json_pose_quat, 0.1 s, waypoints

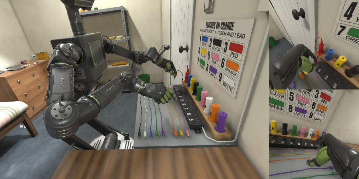R 481 -205 892, 45 23 -86, 87 -35 36, 48, tips 15 3 125, 15 90 125, 6 43 74, -10 40 66, -21 39 59. L 559 88 911, 49 -25 -84, -42 -91 2, 3, tips 15 -34 124, 16 -61 125, 7 -45 63, -10 -43 56, -22 -42 50. Base. Camera 440 -769 1241, -17 88 -44, 99 13 -11
{"right": {"position": [0.481, -0.205, 0.892], "rotation": [0.044, 0.778, 0.571, 0.259], "gripper": 0.048, "thumb": [0.015, 0.003, 0.125], "index": [0.015, 0.090, 0.125], "middle": [0.006, 0.043, 0.074], "ring": [-0.010, 0.040, 0.066], "little": [-0.021, 0.039, 0.059]}, "left": {"position": [0.559, 0.088, 0.911], "rotation": [0.070, 0.936, -0.206, 0.277], "gripper": 0.003, "thumb": [0.015, -0.034, 0.124], "index": [0.016, -0.061, 0.125], "middle": [0.007, -0.045, 0.063], "ring": [-0.010, -0.043, 0.056], "little": [-0.022, -0.042, 0.050]}, "base": [0.000, 0.000, 0.000]}

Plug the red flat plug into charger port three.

{"right": {"position": [0.463, -0.225, 0.885], "rotation": [0.049, 0.753, 0.624, 0.205], "thumb": [0.016, 0.004, 0.124], "index": [0.015, 0.090, 0.126], "middle": [0.006, 0.044, 0.074]}, "left": {"position": [0.557, 0.064, 0.908], "rotation": [0.070, 0.938, -0.170, 0.293], "gripper": 0.001, "thumb": [0.016, -0.049, 0.119], "index": [0.019, -0.046, 0.120], "ring": [-0.010, -0.043, 0.055], "little": [-0.021, -0.041, 0.051]}, "base": [0.000, 0.000, -0.001]}
